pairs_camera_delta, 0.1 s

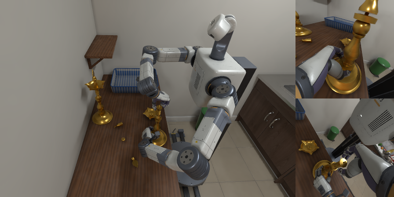R 67 47 914, -4 76 64, 84 -33 44, 40, tips 15 19 124, 24 74 125, 7 75 126, -10 41 66, -22 39 59. L 54 238 1072, 58 20 79, 54 63 -56, 40, tips 14 -20 124, 23 -78 126, 7 -72 125, -10 -42 56, -22 -41 52. Base. Camera 1721, 4 -76 -64

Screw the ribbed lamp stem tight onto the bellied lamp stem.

R: position x=+0 y=+0 z=+0 rotation rx=-0.1 ry=+1.1 rz=+1.0 grip=-10 thumb thumb_x=+0 thumb_y=+5 thumb_z=+0 index index_x=+0 index_y=-5 index_z=+0 middle middle_x=+0 middle_y=-6 middle_z=+0 ring ring_x=+0 ring_y=+0 ring_z=+0 little little_x=+0 little_y=+0 little_z=+0 | L: position x=+0 y=+0 z=+0 rotation rx=-0.5 ry=+0.2 rz=-0.2 grip=-15 thumb thumb_x=+7 thumb_y=-31 thumb_z=-9 index index_x=-2 index_y=+20 index_z=-4 middle middle_x=-2 middle_y=+18 middle_z=-6 ring ring_x=+0 ring_y=-2 ring_z=-1 little little_x=+0 little_y=+0 little_z=+0 | base forward=+0 left=+0 turn_left=+0.0
